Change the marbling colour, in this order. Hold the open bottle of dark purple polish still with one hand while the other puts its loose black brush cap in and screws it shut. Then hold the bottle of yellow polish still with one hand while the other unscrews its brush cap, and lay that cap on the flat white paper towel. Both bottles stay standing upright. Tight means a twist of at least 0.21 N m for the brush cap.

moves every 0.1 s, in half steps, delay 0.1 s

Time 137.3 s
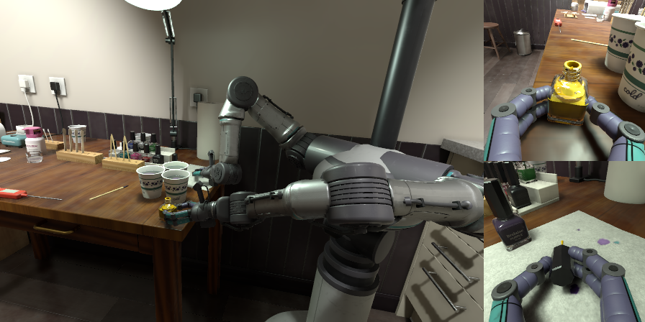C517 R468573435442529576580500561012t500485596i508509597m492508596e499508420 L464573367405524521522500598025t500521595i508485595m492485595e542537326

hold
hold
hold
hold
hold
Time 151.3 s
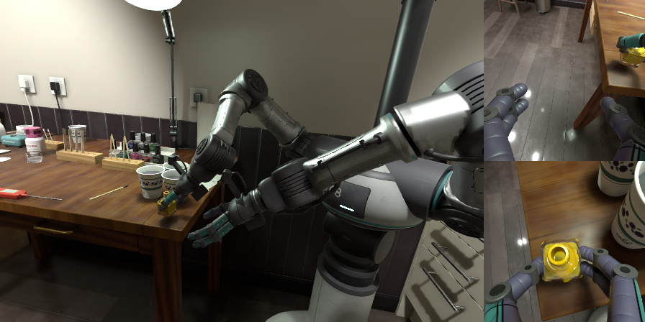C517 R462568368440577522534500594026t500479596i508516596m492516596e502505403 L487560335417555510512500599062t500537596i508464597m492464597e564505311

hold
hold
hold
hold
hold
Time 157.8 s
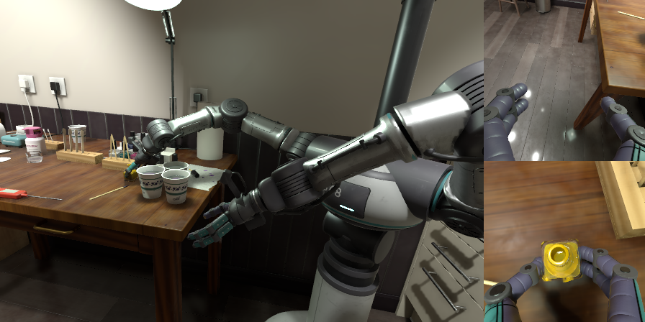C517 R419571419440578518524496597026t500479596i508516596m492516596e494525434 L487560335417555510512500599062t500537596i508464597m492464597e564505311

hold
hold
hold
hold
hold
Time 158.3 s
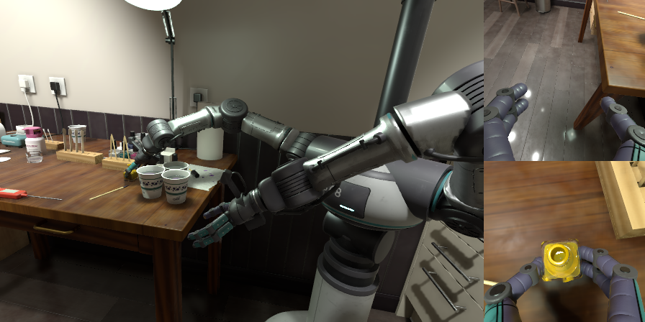C517 R419571419440578518524496597026t500479596i508516596m492516596e494525434 L487560335417555510512500599062t500537596i508464597m492464597e564505311

hold
hold
hold
hold
hold
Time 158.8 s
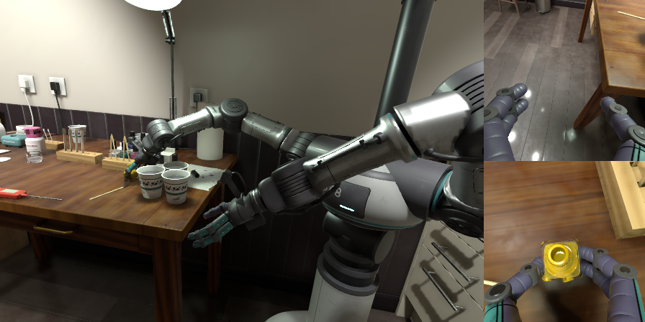C517 R419571419440578518524496597026t500479596i508516596m492516596e494525434 L487560335417555510512500599062t500537596i508464597m492464597e564505311

hold
hold
hold
hold
Rt500514496i500489497m500489497
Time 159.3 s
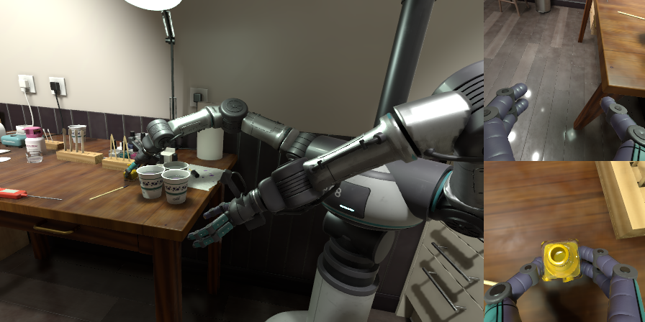C517 R419571419440578518524496597026t500479596i508516596m492516596e494525434 L487560335417555510512500599062t500537596i508464597m492464597e564505311

R501498498t500502500i500498500m500498500
Rt500499500i500501500m500501500
hold
R501498498t500500499i500501500m500501500
R504494498t500499500i500501500m500501500
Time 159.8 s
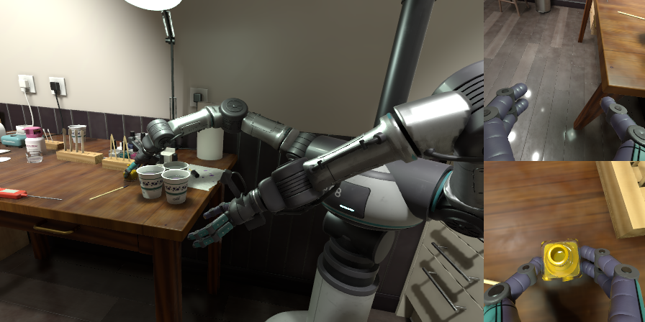C517 R419571419440578518524496597030t500477596i508518597m492518597e494525434 L487560335417555510512500599062t500537596i508464597m492464597e564505311

R511478497t500496500i500504500m500504500
R520458494t500492500i500509500m500509500
R528438491t500490500i500512500m500512500
R534424490t500491500i500512500m500512500
R534418490t500495500
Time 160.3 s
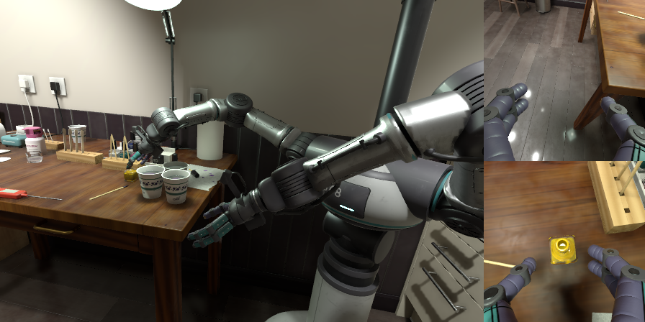C517 R424561417440578518524496597047t500469596i508527597m492527597e497520437 L487560335417555510512500599062t500537596i508464597m492464597e564505311

R528420491t500498500
R523430493
R519442495
R512466496
hold
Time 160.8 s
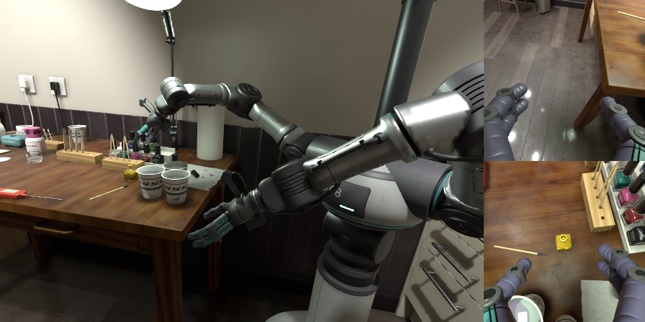C517 R431542415440578518524496597056t500466596i508533597m492533597e502513439 L487560335417555510512500599062t500537596i508464597m492464597e564505311

hold
hold
hold
hold
hold
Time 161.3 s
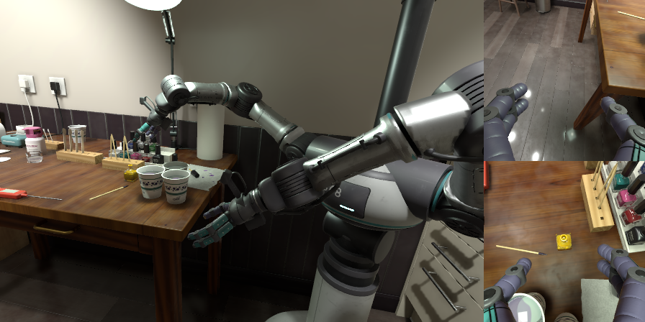C517 R431542415440578518524496597056t500466596i508533597m492533597e502512439 L487560335417555510512500599062t500537596i508464597m492464597e564505311

hold
hold
hold
hold
hold
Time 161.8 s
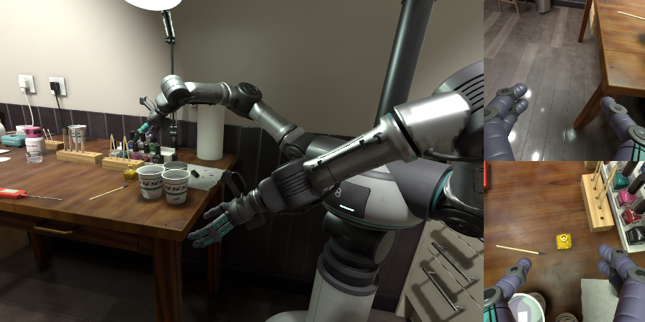C517 R431542415440578518524496597056t500466596i508533597m492533597e502512439 L487560335417555510512500599062t500537596i508464597m492464597e564505311

hold
hold
hold
hold
hold
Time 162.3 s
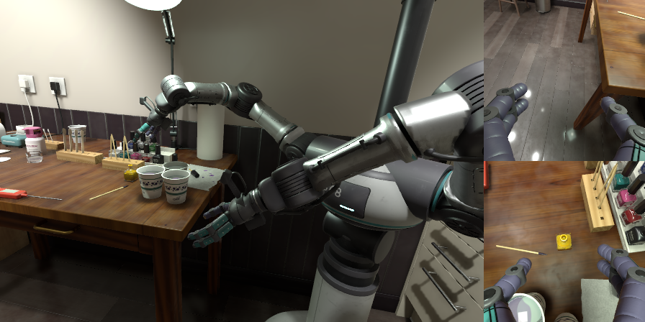C517 R431542415440578518524496597056t500466596i508533597m492533597e502512439 L487560335417555510512500599062t500537596i508464597m492464597e564505311

hold
hold
hold
hold
hold
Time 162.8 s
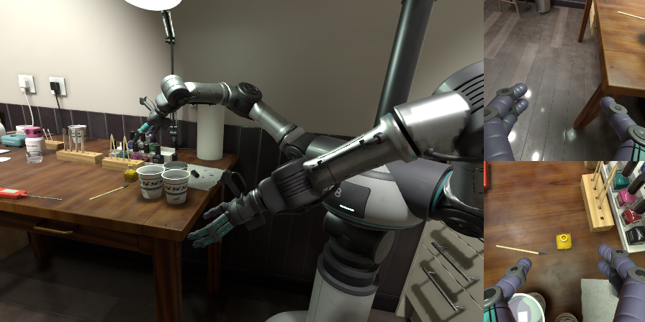C517 R431542415440578518524496597056t500466596i508533597m492533597e502512439 L487560335417555510512500599062t500537596i508464597m492464597e564505311

hold
hold
hold
hold
hold
